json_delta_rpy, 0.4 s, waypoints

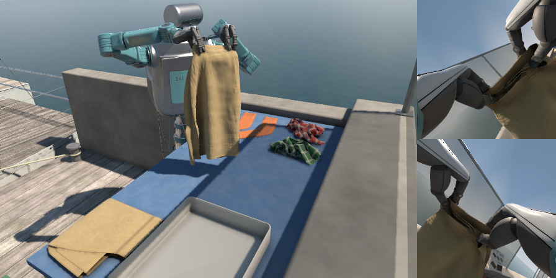R 636 -86 539, 73 21 -64, 62 18 76, 1, tips 19 34 125, 21 52 126, 4 49 127. L 647 34 537, 75 -13 -65, -64 11 -76, 0, tips 15 -36 125, 22 -51 126, 3 -49 125. Base. Camera 1732 -482 752, -83 31 -46, 37 93 -3

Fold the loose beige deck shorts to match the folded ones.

{"right": {"position": {"x": 3.2, "y": -2.4, "z": 9.8}, "rotation": {"roll": -0.1, "pitch": -0.5, "yaw": 2.0}, "grip": 0.00, "thumb": {"thumb_x": 1.3, "thumb_y": 36.9, "thumb_z": -17.9}, "index": {"index_x": -3.0, "index_y": -27.7, "index_z": -14.8}, "middle": {"middle_x": 1.4, "middle_y": -14.2, "middle_z": -8.6}}, "left": {"position": {"x": -5.7, "y": -1.9, "z": 8.3}, "rotation": {"roll": 0.0, "pitch": 0.0, "yaw": 2.0}, "thumb": {"thumb_x": 4.6, "thumb_y": -38.8, "thumb_z": -19.7}, "index": {"index_x": -4.0, "index_y": 26.5, "index_z": -14.5}, "middle": {"middle_x": 2.5, "middle_y": 10.3, "middle_z": -6.1}}, "base": {"forward": 0.0, "left": -0.1, "turn_left": 0.0}}
